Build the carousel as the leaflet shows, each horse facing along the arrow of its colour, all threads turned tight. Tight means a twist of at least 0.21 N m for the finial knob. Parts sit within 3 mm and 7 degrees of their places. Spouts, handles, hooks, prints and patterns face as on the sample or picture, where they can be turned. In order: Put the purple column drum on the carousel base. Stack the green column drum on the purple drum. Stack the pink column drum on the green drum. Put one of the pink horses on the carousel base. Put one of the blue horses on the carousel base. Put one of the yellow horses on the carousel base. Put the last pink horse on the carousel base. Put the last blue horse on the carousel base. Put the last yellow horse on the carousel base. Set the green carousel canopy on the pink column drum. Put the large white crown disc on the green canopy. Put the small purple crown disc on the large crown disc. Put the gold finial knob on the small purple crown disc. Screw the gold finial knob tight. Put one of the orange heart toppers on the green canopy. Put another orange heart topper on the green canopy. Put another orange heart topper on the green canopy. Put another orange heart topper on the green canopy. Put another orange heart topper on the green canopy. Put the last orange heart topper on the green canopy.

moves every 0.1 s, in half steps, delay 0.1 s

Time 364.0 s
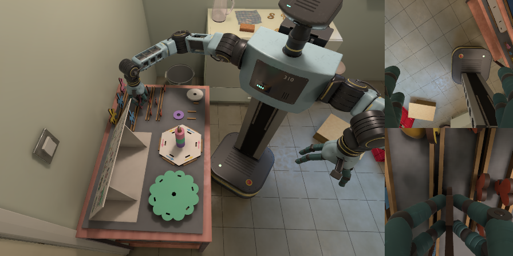C558 R431714425500600500600500504003t518491632i519511632m481510631r481490632e487663477 L601654310500600500416500555112t519566631i519434631m481434631r481566631e672628314

Rt500514492i500478488m500478488r500522488
Rt500522485i500466476m500467476r500533476
R501496501t500523485i500464474m500465474r500535474
R503478503
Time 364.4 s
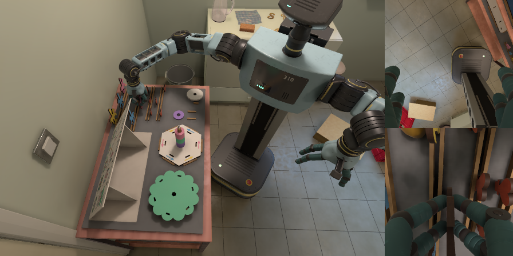C558 R431715425500600500600500504000t518493630i519509631m481508631r481492631e487663477 L601654309500600500416500555112t519566631i519434631m481434631r481566631e672628314

R506458500i500466475
R521434488
R540418472503502500500
R567416451
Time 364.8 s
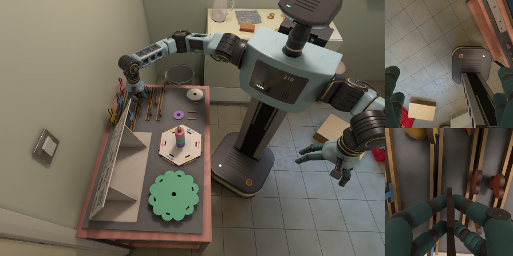C558 R432708424500600500600500504000t518493630i519508631m481508631r481492631e487663477 L601654310500600500416500555112t519566631i519434631m481434631r481566631e672628314

R588420433506502500500
R610430418507502499500e475460486
R623436408507504499500e465440476
R631442403509504497500
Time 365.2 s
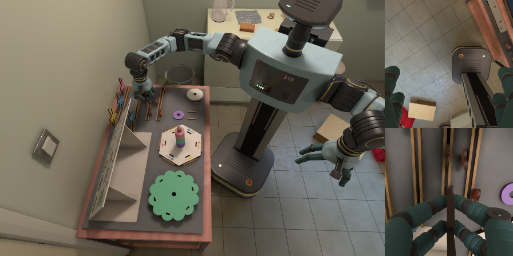C558 R446695413499600503600501503000t518493630i519508631m481508631r481492631e485660476 L601654310500600500416500555112t519566631i519434631m481434631r481566631e672628314

R637444400509504497500
R638446401509504497500
R640446403509506497500
R640446403510506496500e481326389
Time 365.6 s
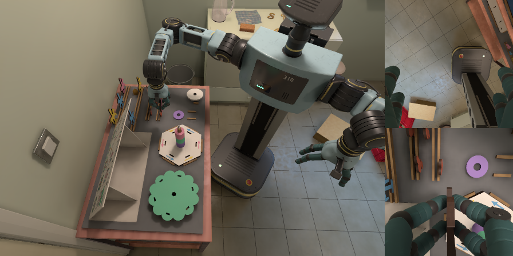C558 R467686396498600509600502501000t518493630i519508631m481508631r481492631e477643469 L601654310500600500416500555112t519566631i519434631m481434631r481566631e672628314

R638448401510506496500e497340374
R634456405507504496500e511370369
R623468414507504496500e520398374
R604504426e520432386
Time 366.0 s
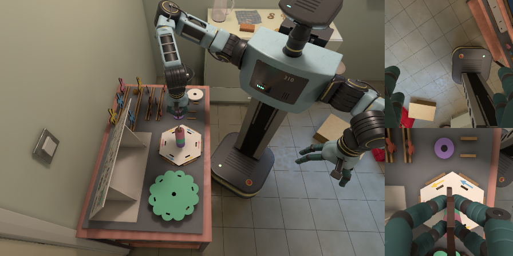C558 R487678381498599515600502498000t518493630i519508631m481508631r481492631e475616450 L601654309500600500416500555112t519566631i519434631m481434631r481566631e672628314

R587542437503504497500e515462393
R573584449501502496500
R560610458
R541626471
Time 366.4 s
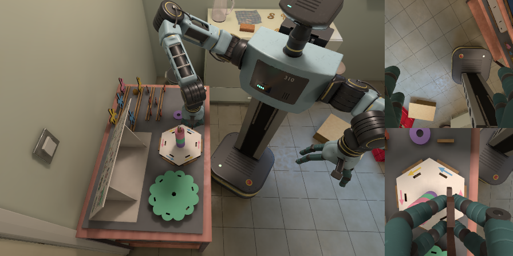C558 R501685370499598518600501497000t518493630i519508631m481508631r481492631e478607432 L601654309500600500416500555112t519566631i519434631m481434631r481566631e672628314

R526630483e498538426
R514612495499502499500e494538448
R507586501t500521487m500466474
R503552503
